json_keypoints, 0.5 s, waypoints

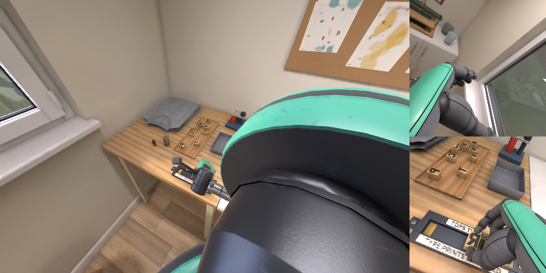R 303 -336 41, 36 6 -93, 19 -98 1, 14, tips 15 26 124, 15 66 125, 6 45 63, -10 42 56, -22 41 51. L 346 445 625, 94 24 -24, 28 -95 14, 96, tips 15 12 123, 21 -106 124, 4 -106 125, -13 -107 122, -28 -104 102. Base. Head -52 42. Camera 67 -66 607, 43 -59 -68, -79 -61 3
{"right": {"points": [260.2, -343.6, 152.9, 299.6, -319.5, 40.8, 306.0, -353.4, 41.1], "thumb": [15.2, 25.7, 123.9], "index": [14.9, 65.7, 125.2], "middle": [6.4, 44.8, 62.9], "ring": [-10.1, 42.5, 56.1], "little": [-21.7, 41.4, 51.1]}, "left": {"points": [233.3, 416.0, 653.8, 362.4, 389.9, 633.0, 330.0, 500.1, 616.9], "thumb": [15.0, 12.0, 123.1], "index": [21.1, -105.6, 124.2], "middle": [4.0, -106.2, 125.3], "ring": [-12.6, -106.9, 121.5], "little": [-28.2, -104.4, 102.2]}, "base": [0.0, 0.0, 0.000], "head": [-0.915, 0.728]}

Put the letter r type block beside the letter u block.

{"right": {"points": [257.2, -343.5, 142.3, 297.9, -326.3, 30.3, 301.7, -346.3, 30.4], "thumb": [15.4, 38.1, 121.1], "index": [17.2, 54.3, 121.6], "middle": [6.4, 44.9, 62.9], "ring": [-10.6, 42.0, 56.4], "little": [-21.0, 40.5, 51.9]}, "left": {"points": [233.3, 415.9, 653.8, 362.3, 389.8, 633.0, 329.9, 500.0, 617.0]}, "base": [0.1, 0.0, 0.000]}
